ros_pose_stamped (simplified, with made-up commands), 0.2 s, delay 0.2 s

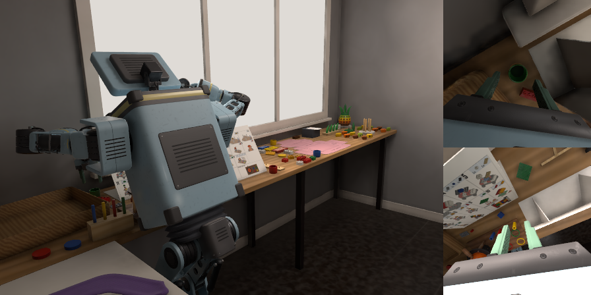R 378 -350 320, 0 0 -100, -26 -97 0, 31. L 548 114 91, 12 -12 -99, -66 -75 1, 70. Base. Camera -1028 706 584, 71 -67 -22, -69 -72 -4
right_pose: {position: {x: 0.3777, y: -0.3503, z: 0.3199}, orientation: {x: -0.991, y: 0.131, z: 0.000, w: 0.001}}
right_gripper: {position: 0.0311}
left_pose: {position: {x: 0.5484, y: 0.1144, z: 0.0911}, orientation: {x: 0.931, y: -0.354, z: 0.077, w: 0.036}}
left_gripper: {position: 0.0696}
base: {forward: 0.0000, left: 0.0000, turn_left: 0.000}

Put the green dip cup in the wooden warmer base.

right_pose: {position: {x: 0.3774, y: -0.3500, z: 0.3202}, orientation: {x: -0.991, y: 0.131, z: 0.000, w: 0.001}}
left_pose: {position: {x: 0.5510, y: 0.1083, z: 0.0900}, orientation: {x: 0.928, y: -0.361, z: 0.080, w: 0.039}}
base: {forward: -0.0001, left: 0.0000, turn_left: 0.000}
